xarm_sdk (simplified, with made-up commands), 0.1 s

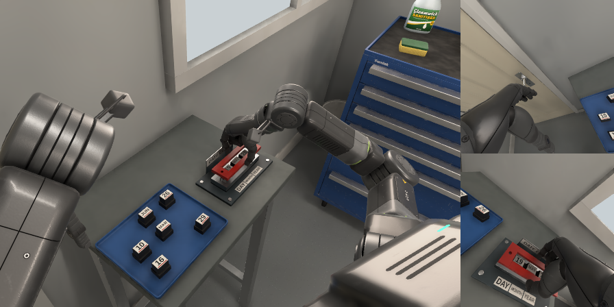R 401 -490 66, 1 0 -100, 97 -24 1, 30, tips 15 15 124, 15 75 125, 7 45 64, -10 42 57, -22 41 52. L 518 -48 268, 0 0 -100, -100 0 0, 96, tips 15 12 123, 21 -106 124, 4 -106 125, -13 -107 122, -28 -104 102. Camera 211 113 662, 24 -69 -68, -92 -38 6
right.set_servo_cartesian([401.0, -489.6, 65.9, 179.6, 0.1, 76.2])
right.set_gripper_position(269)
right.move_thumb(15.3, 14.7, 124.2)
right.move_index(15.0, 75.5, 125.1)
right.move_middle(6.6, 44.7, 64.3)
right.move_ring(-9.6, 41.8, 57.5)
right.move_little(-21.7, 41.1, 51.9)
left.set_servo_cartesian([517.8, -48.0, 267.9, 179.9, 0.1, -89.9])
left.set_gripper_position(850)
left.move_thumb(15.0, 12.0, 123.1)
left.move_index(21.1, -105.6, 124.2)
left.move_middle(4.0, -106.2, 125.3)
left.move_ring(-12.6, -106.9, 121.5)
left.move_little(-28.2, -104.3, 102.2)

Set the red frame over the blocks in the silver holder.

right.set_servo_cartesian([401.9, -490.6, 61.4, 179.6, 0.3, 76.0])
right.set_gripper_position(132)
right.move_thumb(15.8, 21.4, 123.5)
right.move_index(15.7, 68.8, 124.3)
right.move_middle(6.6, 44.8, 64.3)
right.move_ring(-9.8, 41.3, 58.0)
right.move_little(-21.2, 40.7, 52.2)
left.set_servo_cartesian([518.0, -47.9, 267.8, 179.9, 0.2, -90.0])
